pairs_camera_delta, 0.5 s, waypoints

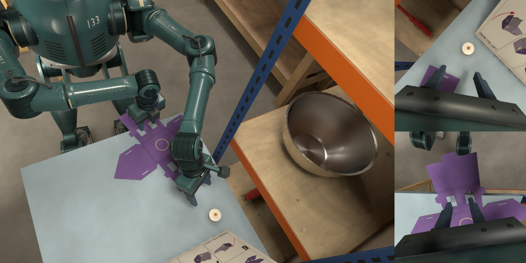R -171 -27 914, -17 50 85, 72 -52 45, 38. L 9 174 780, 16 66 73, -53 68 -50, 66. Base. Camera 824, 16 -50 -85

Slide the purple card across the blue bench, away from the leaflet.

R: position x=-2 y=+10 z=+17 rotation rx=+0.5 ry=-0.2 rz=-0.4 | L: position x=+18 y=+18 z=-3 rotation rx=-3.1 ry=+5.7 rz=+4.9 | base forward=+0 left=+0 turn_left=+0.0
